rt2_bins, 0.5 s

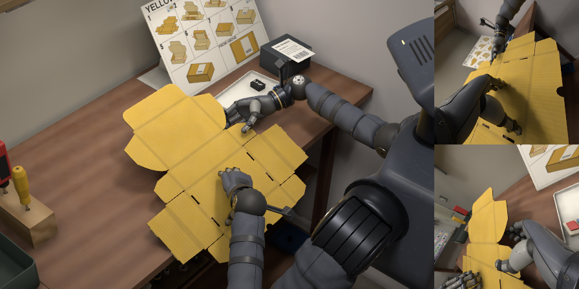R 635 -163 69, -18 96 -19, 96 13 -26, 60, tips 15 9 124, 21 84 126, 4 84 125, -12 85 122, -28 87 109. L 492 13 18, 45 -5 -89, -52 80 -30, 96, tips 14 10 124, 21 -102 125, 4 -103 125, -13 -105 122, -28 -103 103. Base. Camera -268 970 1227, 49 -58 -64, -76 -65 1

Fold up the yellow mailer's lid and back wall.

0 126 140 126 131 128 128 96 128 128 128 128 128 128 128 128 128 128 128 128 128 128 128 133 129 130 172 147 125 0 127 130 127 128 127 128 128 128 128 128 128 128 128 128 128 128 128 128
